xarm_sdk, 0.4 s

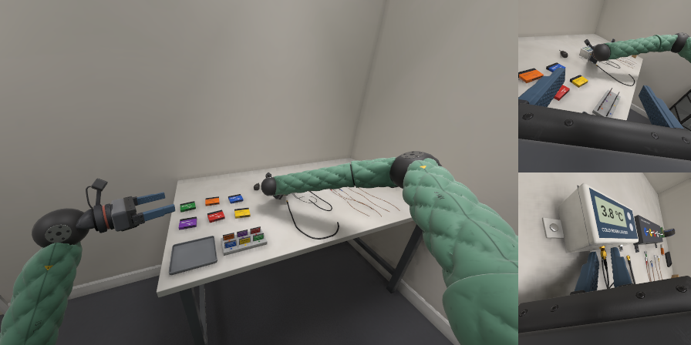R 940 -378 36, 56 -69 -46, 5 -53 84, 19. L 644 150 227, 44 -90 -8, -89 -44 14, 110. Camera 152 -21 523, 89 -21 -41, -23 -97 0
right.set_servo_cartesian([940.5, -377.7, 36.3, 118.8, -15.5, 30.8])
right.set_gripper_position(149)
left.set_servo_cartesian([643.8, 150.5, 227.1, 120.8, -80.7, -4.5])
left.set_gripper_position(850)

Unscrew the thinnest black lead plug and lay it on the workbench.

right.set_servo_cartesian([940.9, -379.8, 35.5, 162.8, -28.5, 13.4])
left.set_servo_cartesian([644.0, 151.1, 226.9, 120.8, -80.7, -4.4])
